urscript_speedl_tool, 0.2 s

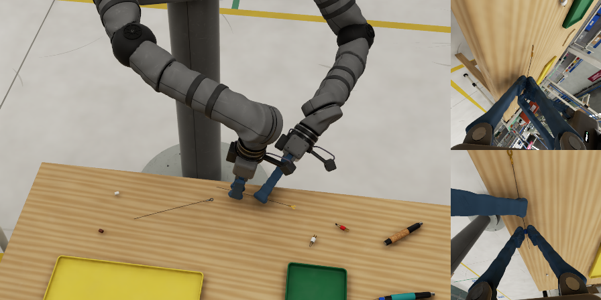R 25 1214 896, -17 98 4, -24 0 -97, 7. L 83 1225 886, -58 49 -65, -5 -82 -57, 0. Camera 1253, 0 77 64, 100 0 0

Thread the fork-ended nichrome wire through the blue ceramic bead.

speedl(in_tool([0.000, 0.000, 0.000, 0.00, 0.00, 0.00]), a=5) # right
rq_move(239) # right
speedl(in_tool([-0.040, 0.001, 0.017, -0.03, -0.04, -0.05]), a=5) # left
rq_move(255) # left
